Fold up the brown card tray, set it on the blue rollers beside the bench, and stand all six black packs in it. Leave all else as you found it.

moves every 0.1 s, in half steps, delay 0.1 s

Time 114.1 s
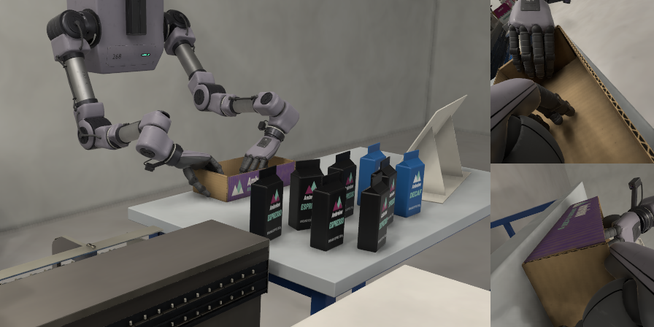C514 R478629704555580476562480576016t515531624i522562625m505562625r488563622l468564610e384601754 L510630741495600501566502575096t516508624i526395624m505393625r484394622l460398603e470578809

R490522502496498498500 Lt499500499
R492506502498498504500
R494492500502498510500 L492530510
R496488500506498516500 L496510506506500498500t499499501
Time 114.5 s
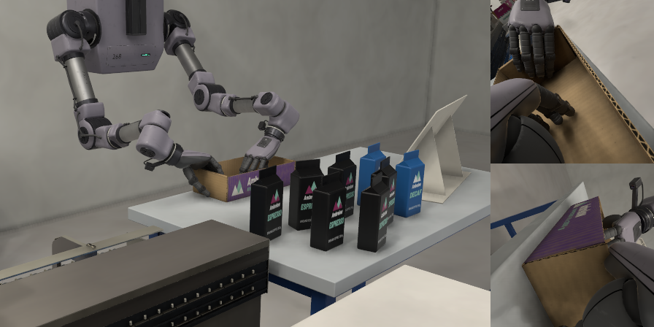C514 R478629704553581477562482577016t515531624i522562625m505562625r488563622l468564610e385600754 L510630741495600501566503575096t515508623i526395624m505393625r484394622l460398603e470578809

R498490500510496520500 L500478502500500498500m500508503
R500498502512496522500 L500430500502500498500t500501501
R504498502512498520500t500502500i500498500m500497500r500497500l501497500 L502386500500498500500t500504500m500499499
R504498500508500514500t500504500i500496500m500495500r500494500l501494500 L504374504494496504500m500494497
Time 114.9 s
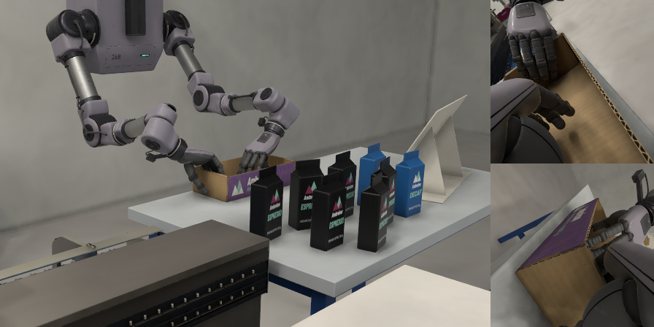C514 R477628705542589484562485577016t515531624i522562625m505562625r488563622l468564610e391597751 L509624741495600499566504575096t515508624i526395624m505400628r484394622l460398603e470578809

R500500500504500508500t500504500i500496500m500495500 L504378520488494508500
R498504502504500504500t500504500i500495500m500495500r501494500l501494500 L511388552484492510500t501501500m500496498
R498502500504500504500t500502500i500495500m500494500r501494500l501494500 L519404580482490512500
R500502500t500499500i500497500m500500499r500499499l501496500 L523418596482492512500
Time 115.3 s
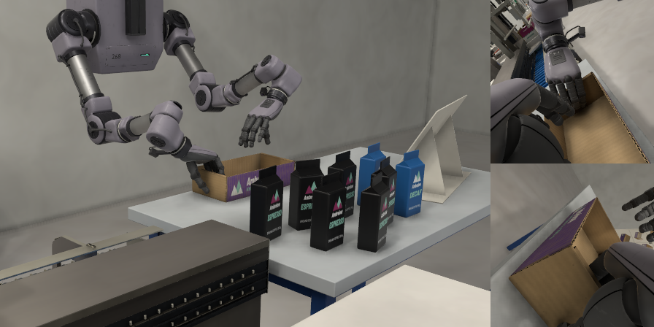C514 R477627705536593488563486576008t515534624i521558625m505557626r488557622l470558610e394595749 L511598745491599491562512577096t515512623i526394624m505394625r484394622l460398603e473579812

R500504500502500504500t501512496i500496498m500498498r500497499 L526424604484492512500
R500504500504500504500t503527489i499490495m500495497r500497499l500498499 L526426608484492512500
R500490500t505538481i499483492m500490496r500495498l500497499 L524428608482492512500
R500452500502500502500t505536481i499482491m500490495r500494497l500497499 L524428610482492512500
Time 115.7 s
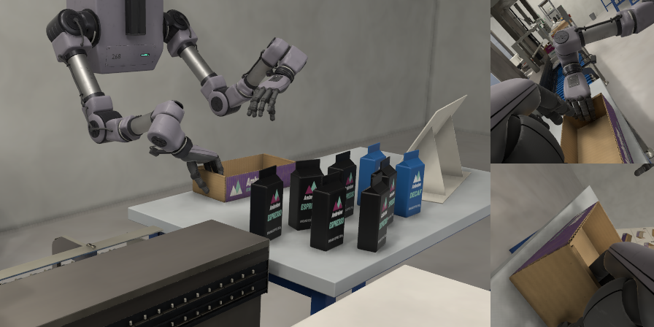C514 R477627705533594490563486576005t515536624i521556625m505555625r489554622l470555610e395594748 L516582765485596478555526579096t515512623i526394624m505394625r484394622l460398603e485584834

R500416500i498480491m500489495l499498499 L524428610482492512500
R496400496t505534482i498479490m500489494l499498500 L524428606482492512500
R484400490l499499500 L524428606482492512500
R464410483l499499500 L522428608482492512500
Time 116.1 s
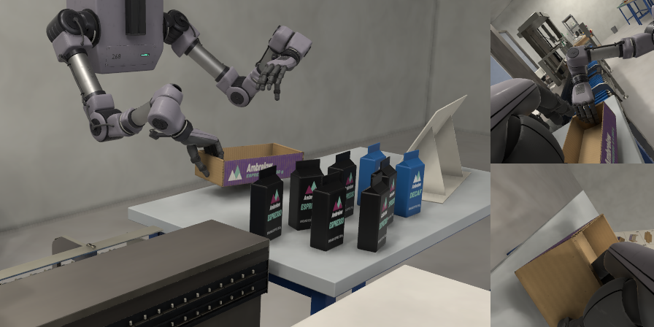C514 R477613705533594491564486576003t515538623i521557625m505555625r489554621l471554609e397592746 L521566787480592465548540578096t515512623i526394624m505394625r484394622l460398603e498578868

R448424473l499498499 L522428610482492512500
R429440463500498500500t504534482l499498499 L522426610482494512500
R421452457l499499500 L519436594484494510500
R413460455502498500500l498500500 L511460556490496506500
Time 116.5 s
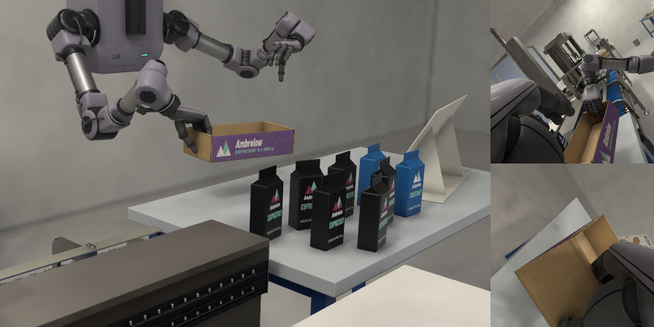C514 R467596700533594490563486576003t515538623i521557625m505555625r489553621l471553609e391590736 L526551808476585453540553575096t515512623i526394624m505394625r484394622l460398603e501553905

R411464453502498500500l498500500 L502486518
R411464451l498499500
R415464453l498499500
R417468457502498500500l498499500
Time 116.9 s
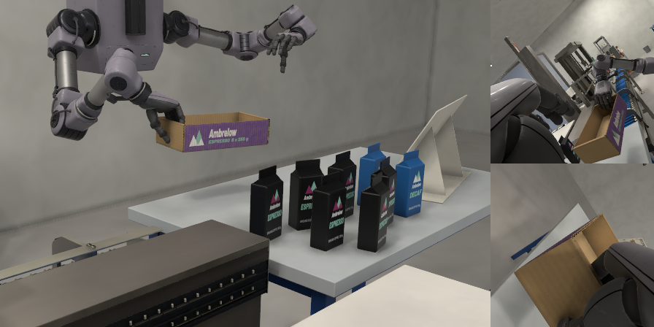C514 R448588690533594490563486577003t515538623i521557625m505555625r489553621l470554609e371586722 L527546815475582449537557573096t515512623i526394624m505394625r484394622l460398603e499542914

R415466457l498498500
R413464455502498500500l498498500
R415466455l498498499
R413466455500498500500t504533483m500488494l498498499
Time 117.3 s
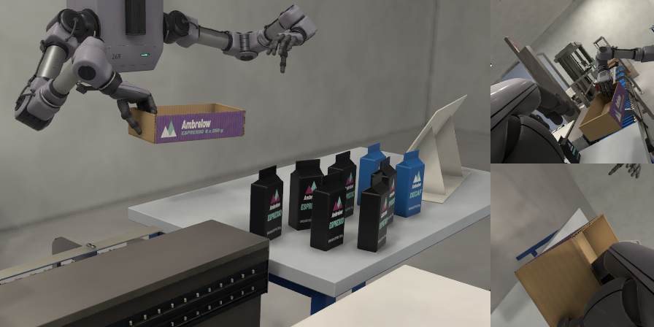C514 R431580681533594491562486577003t515538623i521557625m505555625r489553621l471554609e350575712 L527546815475582449537557573096t515512623i526394624m505394625r484394622l460398603e499542914

R425470463i498478490l498499500
R456480477l497500500
R488494492l497500500
Rl497499500
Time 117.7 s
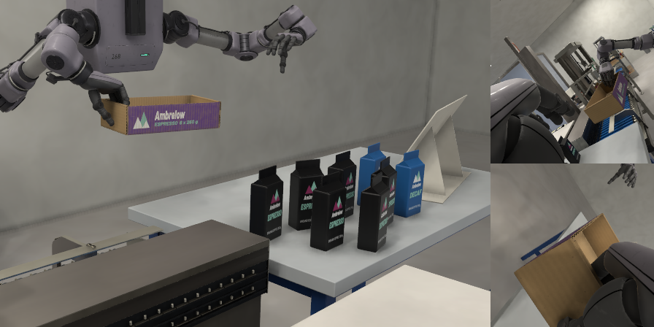C514 R416574674532594491561486578003t515538623i521557625m505555625r489553621l471554609e334562707 L527546815475582449537557573096t515512623i526394624m505394625r484394622l460398603e499542914

Rl497499500
hold
Rr500496498l500498499
R502500498 L502500498
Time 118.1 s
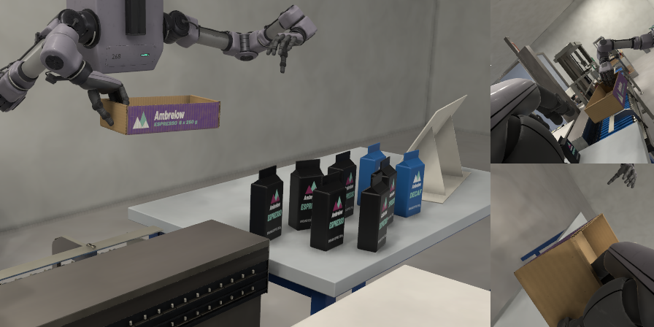C514 R416574674532594491561486578003t515538623i521557625m505555625r489553621l470554609e334562707 L527546815475582449537557573096t515512623i526394624m505394625r484394622l460398603e499542914

R504500498
Rl499500500
hold
L500500500
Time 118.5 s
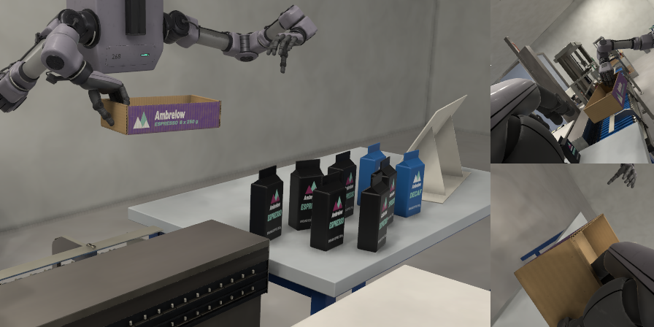C514 R417574673532594491561486578003t515538623i521557625m505555625r489553621l471554609e335563707 L527546815475582449537557573096t515512623i526394624m505394625r484394622l460398603e499543913

hold
B502498500
B505492500
R500498498 B510483500
